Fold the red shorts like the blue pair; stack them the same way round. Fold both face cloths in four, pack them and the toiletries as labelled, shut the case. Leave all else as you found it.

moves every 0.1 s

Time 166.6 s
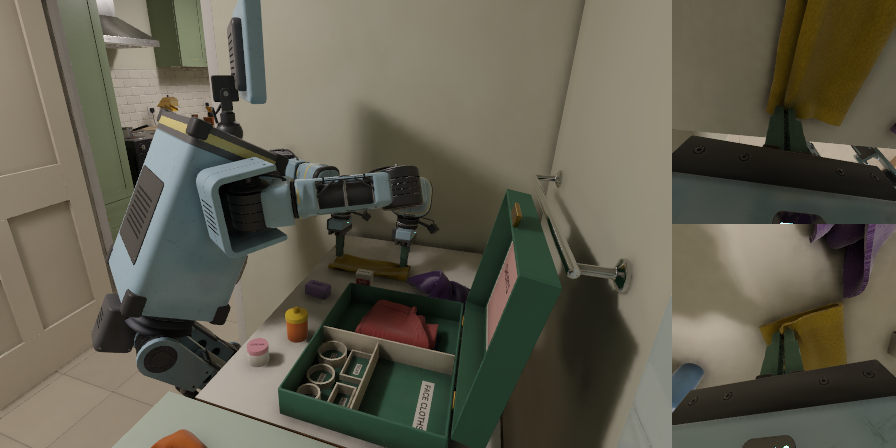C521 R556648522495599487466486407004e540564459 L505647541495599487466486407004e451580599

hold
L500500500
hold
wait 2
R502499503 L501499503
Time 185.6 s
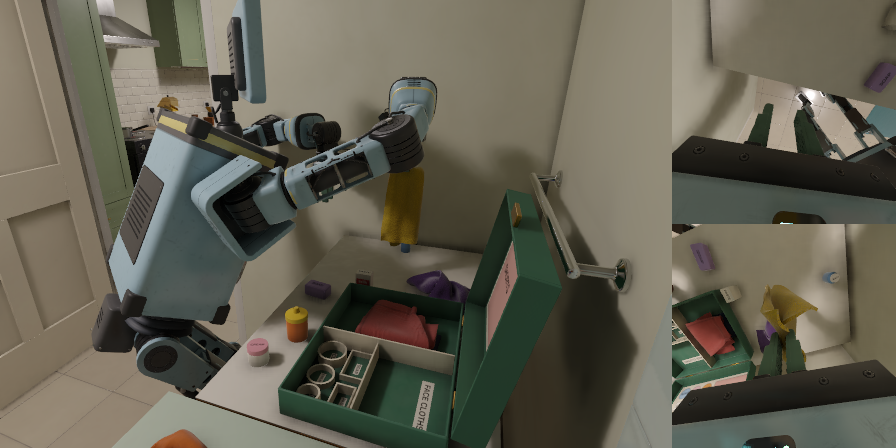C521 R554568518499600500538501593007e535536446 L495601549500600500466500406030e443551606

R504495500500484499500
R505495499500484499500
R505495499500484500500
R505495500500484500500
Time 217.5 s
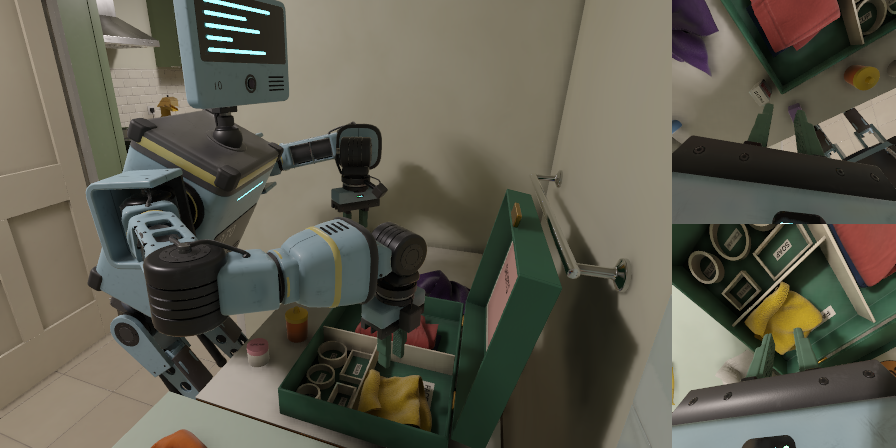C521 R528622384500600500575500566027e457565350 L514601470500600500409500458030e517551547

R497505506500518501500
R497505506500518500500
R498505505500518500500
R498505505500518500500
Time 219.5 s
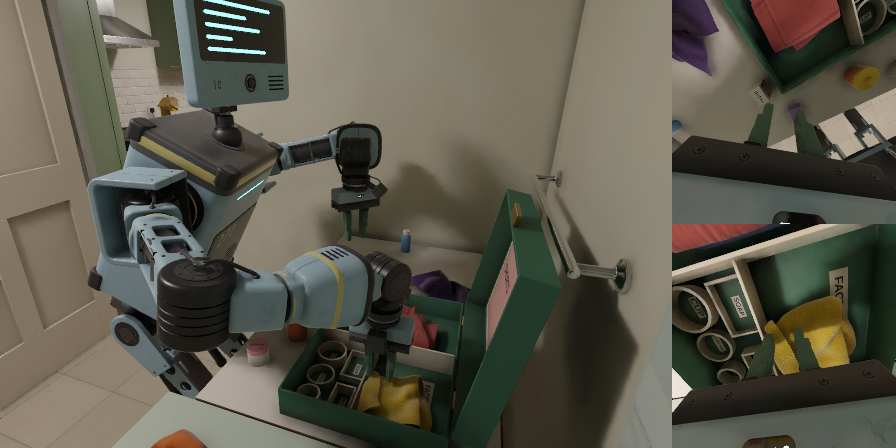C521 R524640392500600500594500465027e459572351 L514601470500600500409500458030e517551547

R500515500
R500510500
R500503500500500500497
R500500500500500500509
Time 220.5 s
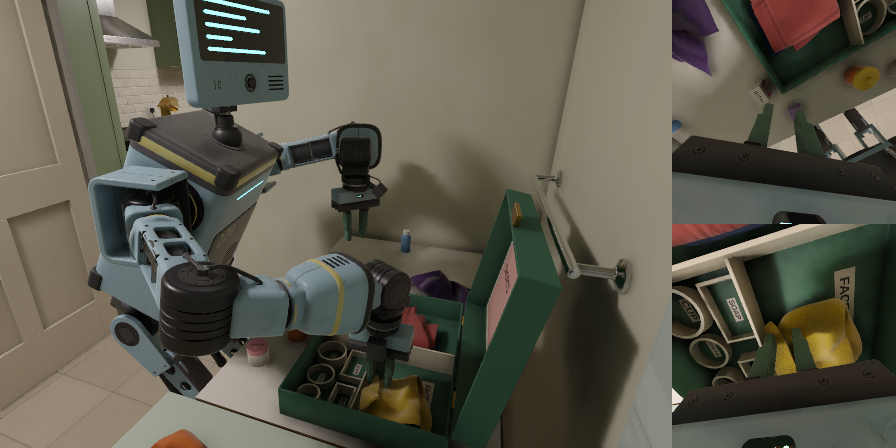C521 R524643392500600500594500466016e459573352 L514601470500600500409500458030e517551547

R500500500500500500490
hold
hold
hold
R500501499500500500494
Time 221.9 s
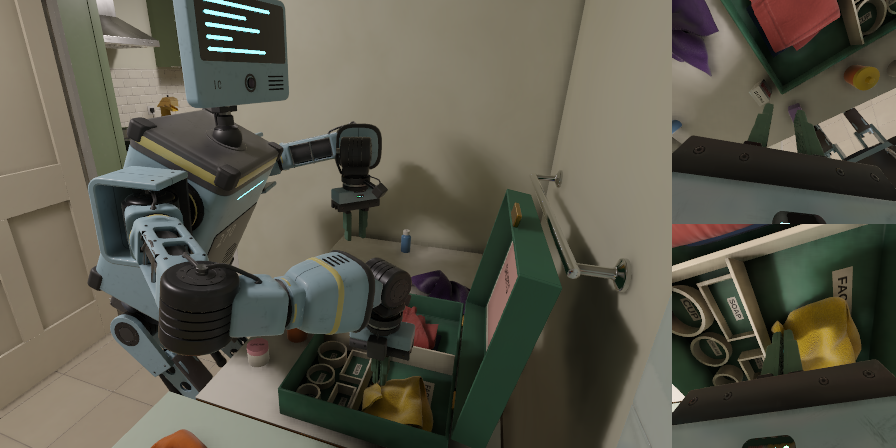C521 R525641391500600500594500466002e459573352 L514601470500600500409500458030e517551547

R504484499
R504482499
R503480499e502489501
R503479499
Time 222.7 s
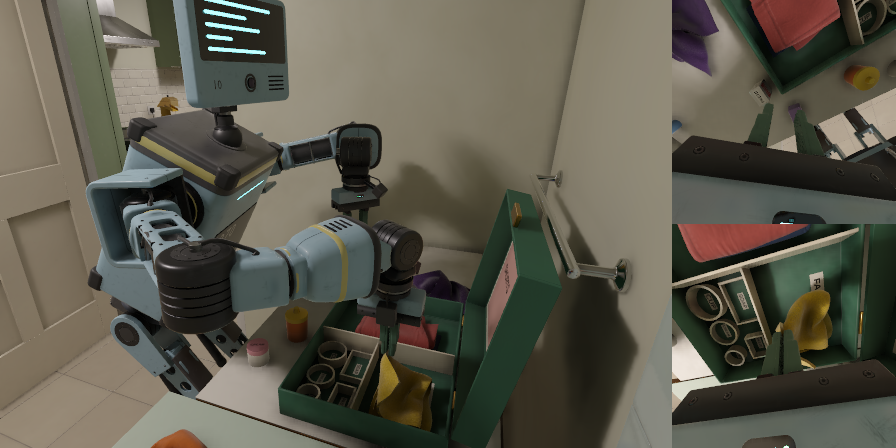C521 R528622390500600500594500466002e460566352 L515601470500600500409500458030e517551547

R504469498
R504467499
R504465499
R504463499e503482504
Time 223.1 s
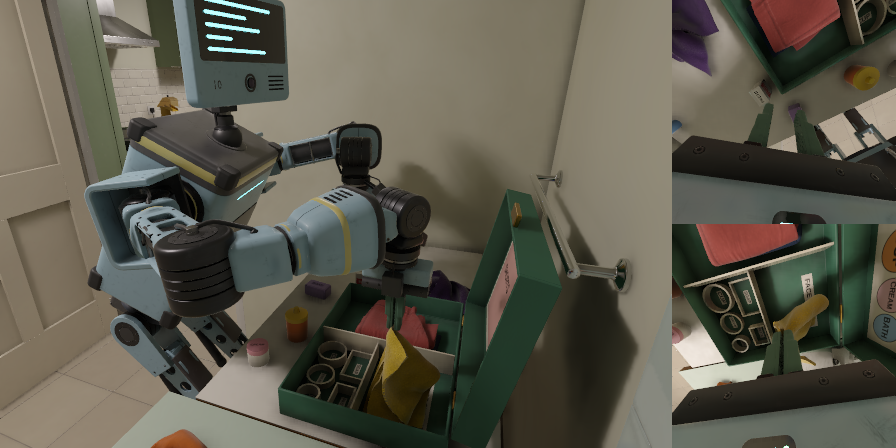C521 R530607390500600500594500466002e461560353 L515601470500600500409500458030e517551547

R503463499
R503464499
R503465499
R502467499
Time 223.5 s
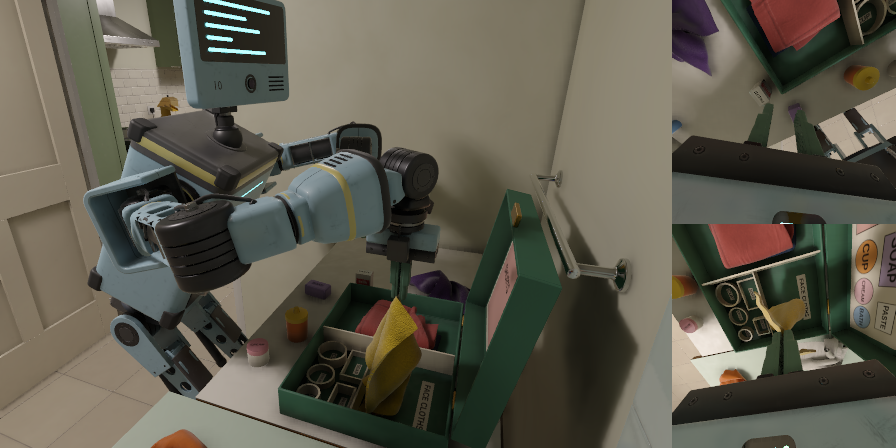C521 R531591389500600500594500465002e462553355 L514601470500600500409500458030e517551547

R500469500
R499471501
R499472501
R499474502e499481506
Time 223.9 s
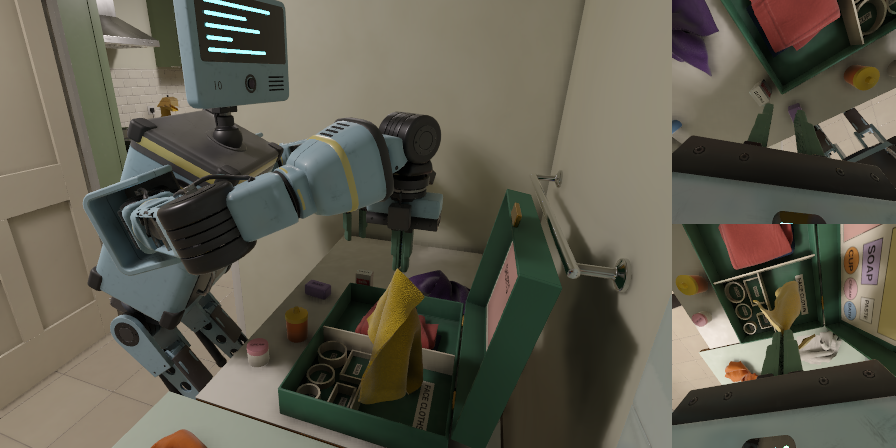C521 R531578390500600500594500465002e463548358 L514601470500600500409500458030e517551547

R499475503e498478507
R498474504e499482507
R497476504e500487506
R497478504e499486506
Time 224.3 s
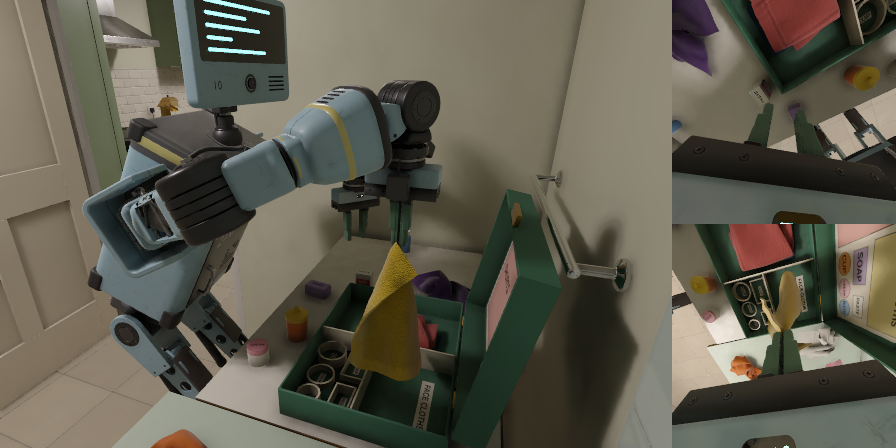C521 R530567391500600500594500465002e463540361 L514601470500600500409500458030e517551547

R498487502e498489504
Re499497501
R500500500
hold
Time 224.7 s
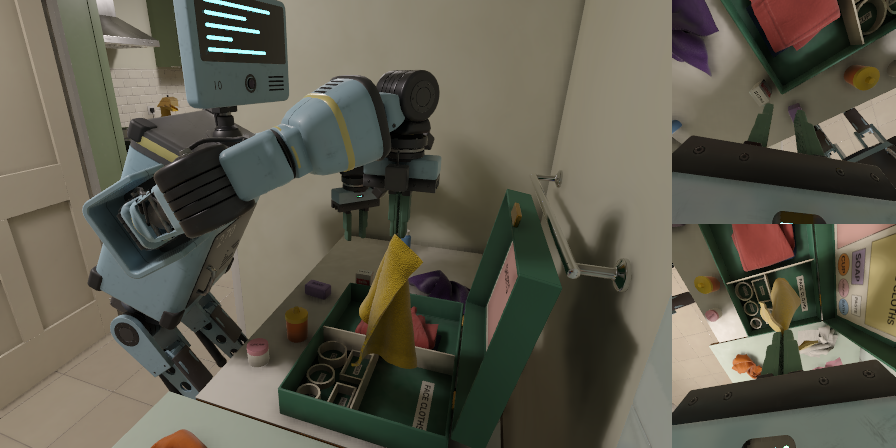C521 R529565392500600500594500465002e463537362 L514601470500600500409500458030e517551547

hold
hold
hold
hold
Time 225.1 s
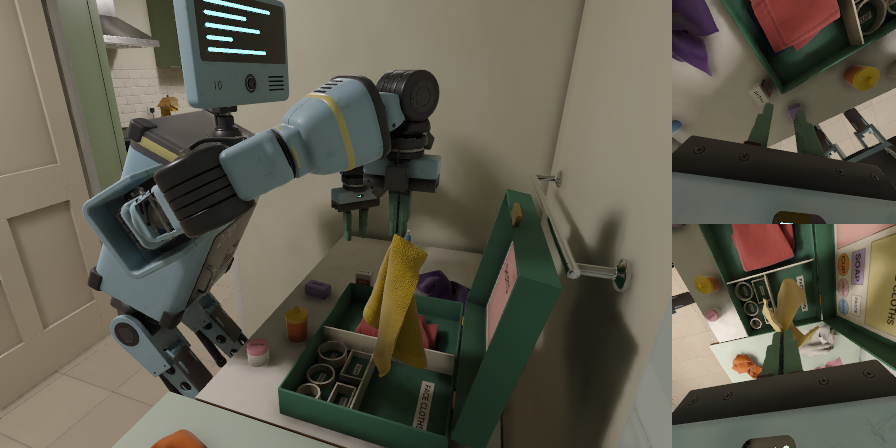C521 R529565392500600500594500465002e463537362 L514601470500600500409500458030e517551547

hold
hold
hold
hold
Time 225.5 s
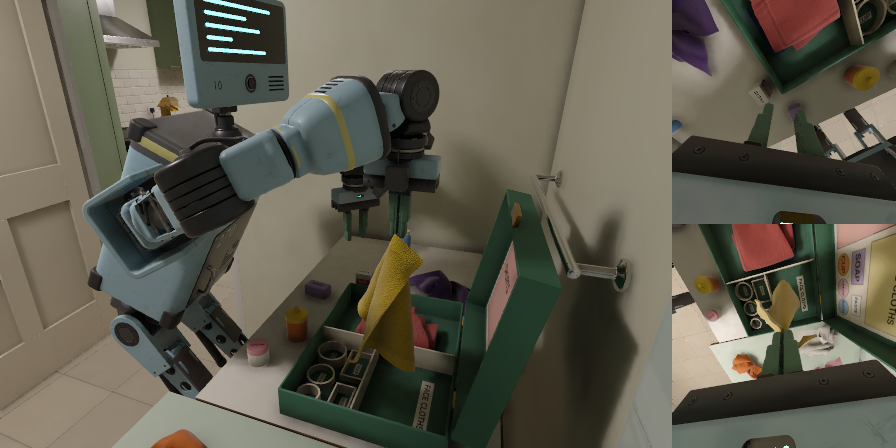C521 R529565392500600500594500465002e463537362 L514601470500600500409500458030e517551547

hold
hold
hold
hold
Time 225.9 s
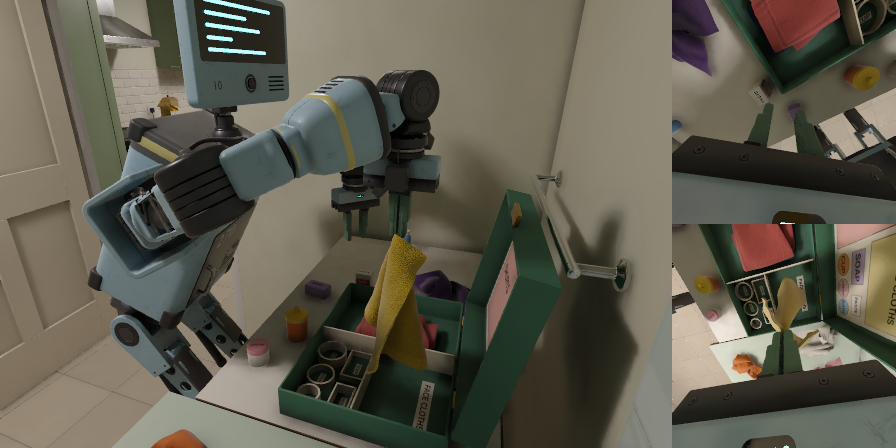C521 R529565392500600500594500465002e463537362 L514601470500600500409500458030e517551547

R500499500500500499500
R498495502499501496500
R496489504498502493500
R495486505497502492500
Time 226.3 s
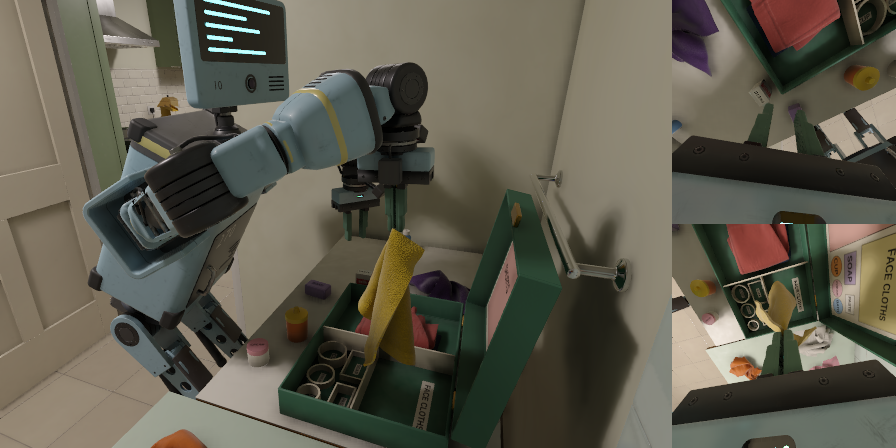C521 R528562393507600498593493464002e461536361 L515601470500600500409500458030e517551547

R496487505497502492500
R498493503498502495500
hold
R500500500500500500500
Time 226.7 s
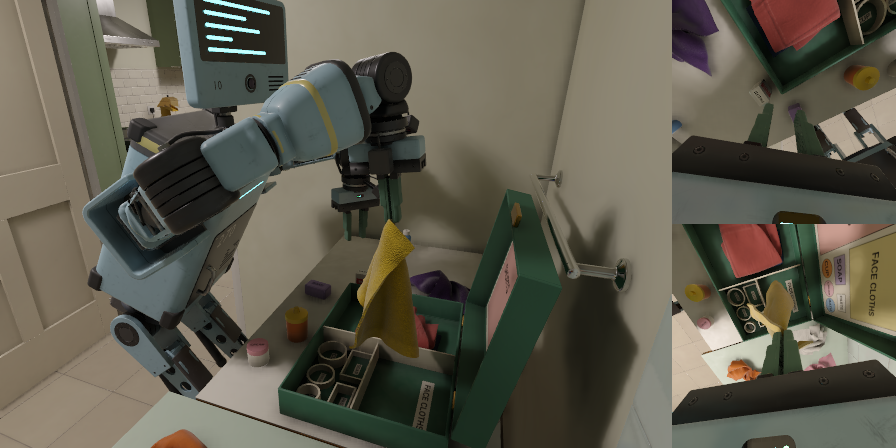C521 R527560394513599495592486462002e458535360 L514601470500600500409500458030e517551547

hold
hold
R500500500
B500500505
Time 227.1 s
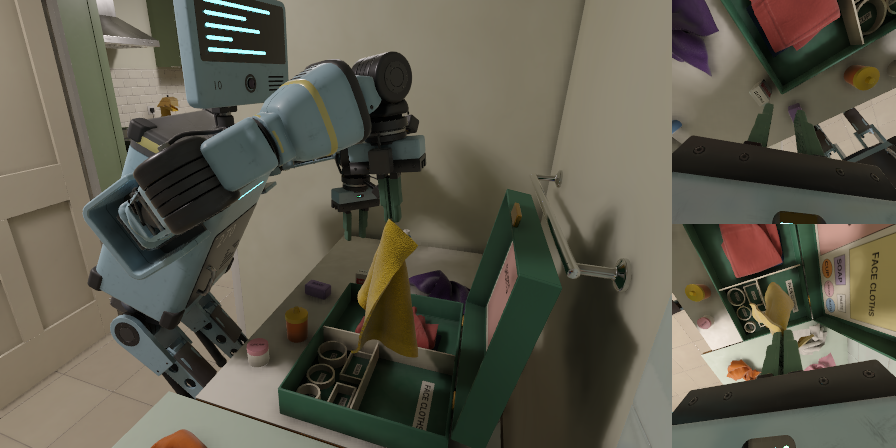C521 R527559394513599495592486463002e458535360 L514601470500600500410500457030e517551547

B500500514
B500500525
B500500536
B500500547
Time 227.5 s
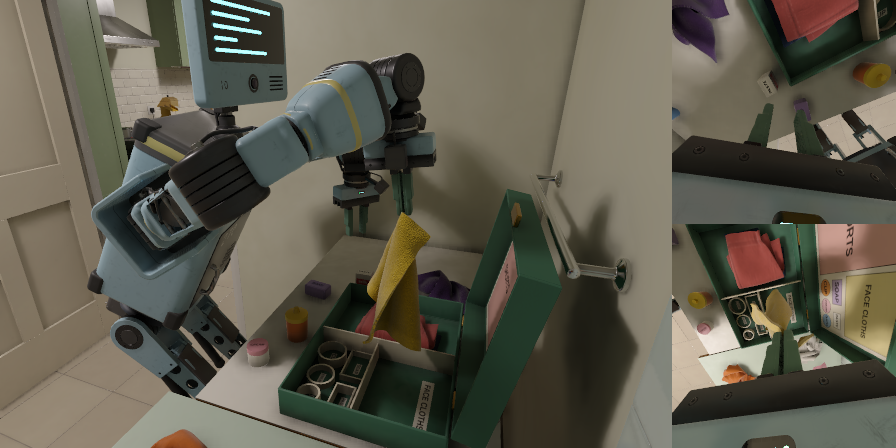C521 R535559405513599497595486471002e467535363 L516601479500600500414500450030e512551554

B500500556
B500500564
B500500570
B500500574
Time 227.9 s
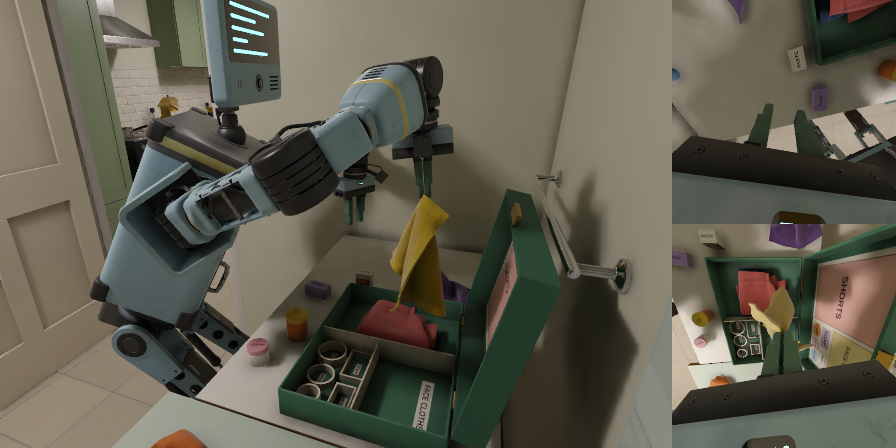C521 R549560432514599499599486490002e489535377 L515601501500600500425500433030e498551573

B500500576
B500500577
B500500577
B500500574
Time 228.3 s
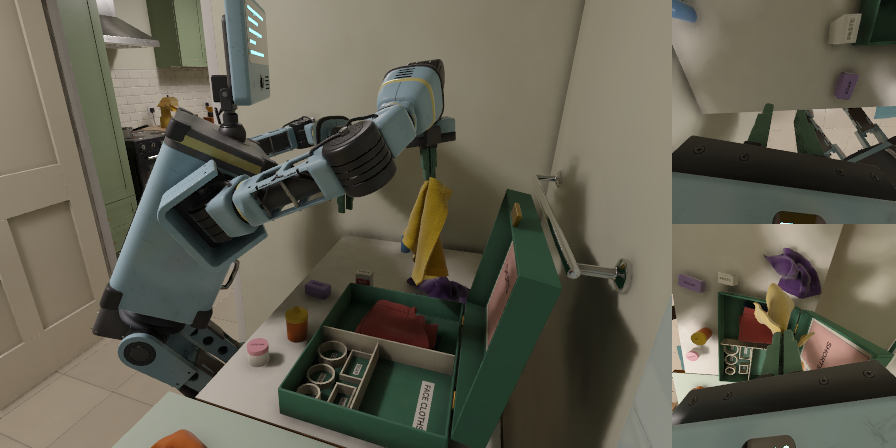C521 R558560466513599502598486513002e513535399 L508601525500600500443500418030e475551591

B500500569
B500500563
B500500556
B500500547
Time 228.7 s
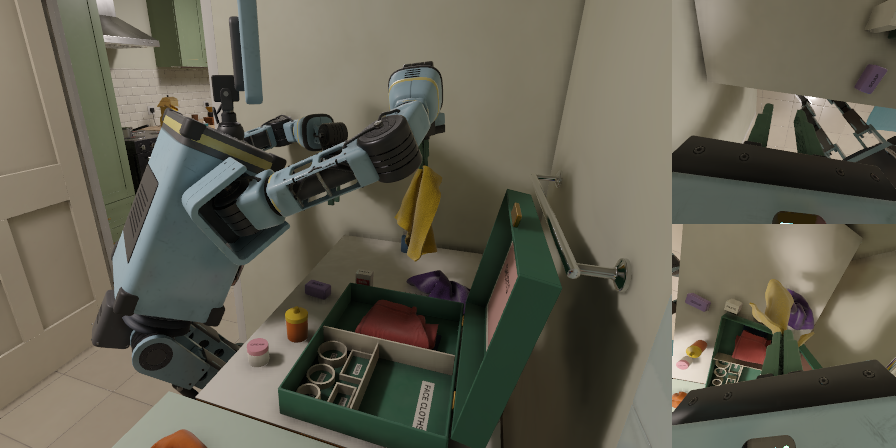C521 R559559494513599505594486531002e528535421 L499601543500600500459500409030e453551602

B500500537
B500500527
B500500515
hold
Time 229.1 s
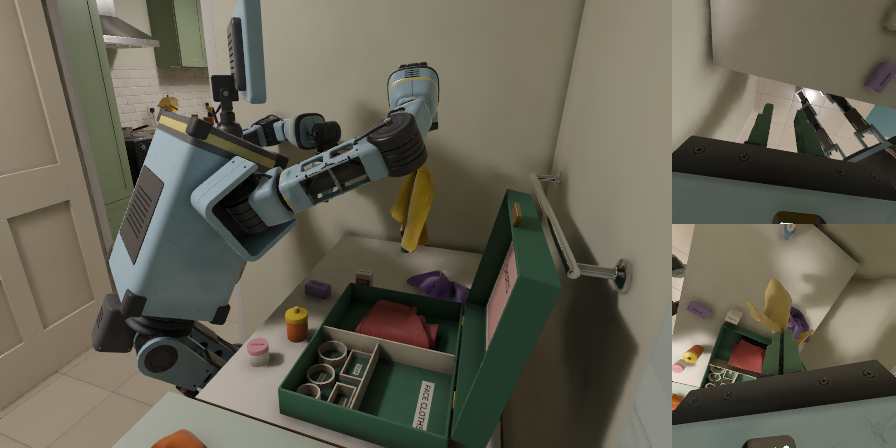C521 R558559505513599506592486538002e533535432 L495601550500600500466500406030e443551606

hold
B500500500
hold
hold
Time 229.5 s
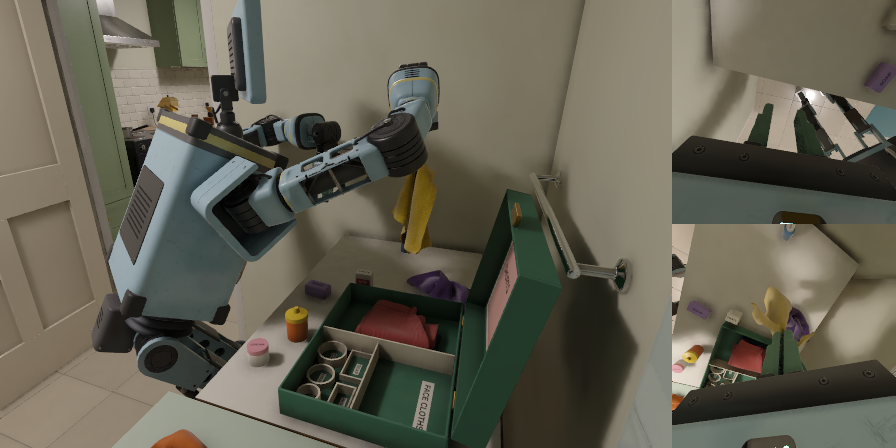C521 R558559505513599506592486538002e533535432 L495601550500600500466500406030e443551606

hold
hold
hold
hold
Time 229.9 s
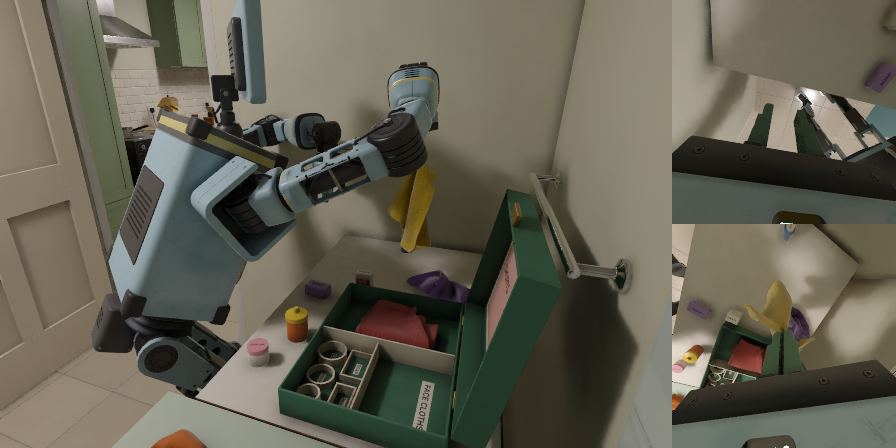C521 R558559505513599506592486538002e533535432 L495601550500600500466500406030e443551606

hold
hold
hold
hold
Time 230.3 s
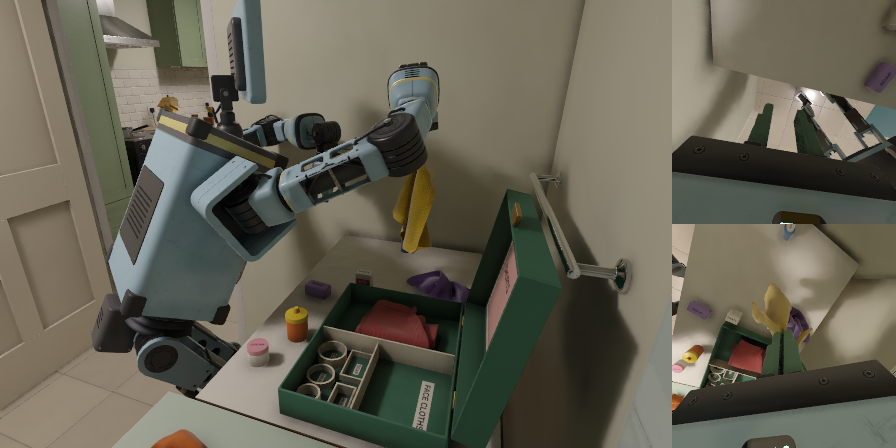C521 R558559505513599506592486538002e533535432 L495601550500600500466500406030e443551606

hold
hold
hold
R497500501500507501500
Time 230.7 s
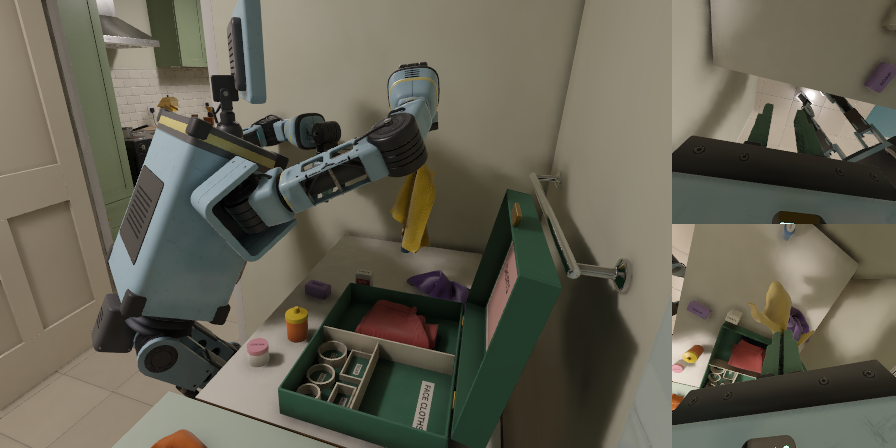C521 R558560505512599506592486537002e533535432 L495601550500600500466500406030e443551606

R494500503501514501500
R493501504501516501500
R493501503501516502500
R493501503501516502500
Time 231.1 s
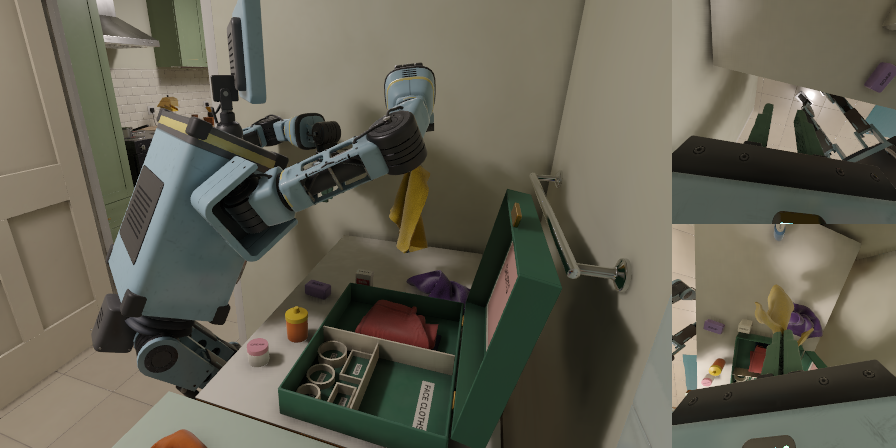C521 R555560506511599504598488513002e533534433 L495601550500600500466500406030e443551606

R493501503501516502500
R493502503501517502500
R493502503500517502500
R493502503500516501500
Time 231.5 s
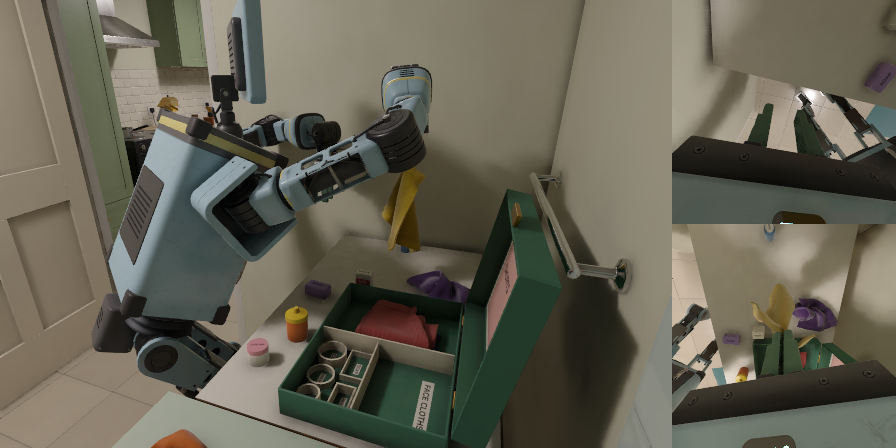C521 R551561508510599502599490488002e533534434 L495601550500600500466500406030e443551606

R493502502501517501500
R492502502501517502500e498496500
R492503503501516502500e497494500
R492503503501516502500e499497502
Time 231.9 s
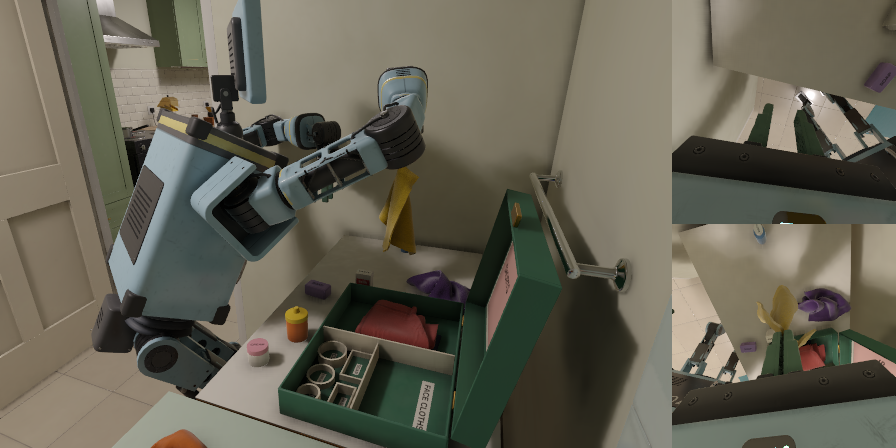C521 R548562509509600502593493464002e532532435 L495601550500600500466500406030e443551606

R492503503501517502500e500500501
R492503503501517501500e499498501
R492503503501516501500
R491503502501516502500
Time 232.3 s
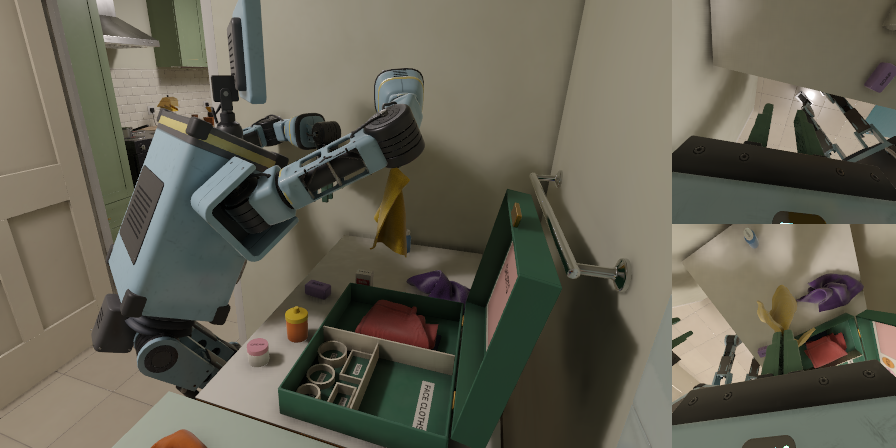C521 R544563510507600501581495442002e532531435 L495601550500600500466500406030e443551606

R491503502500517502500
R491504501500517501500
R490504501500517501500
R490504500500517502500
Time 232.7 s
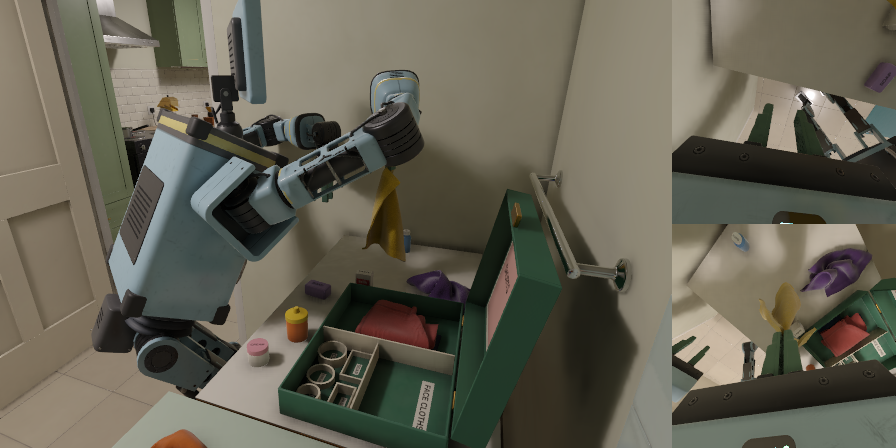C521 R540565510505600500563497423002e531531435 L495601550500600500466500406030e443551606

R489505499500517502500
R489506499501518501500
R489505499501518501500
R489505498500517502500e497495496
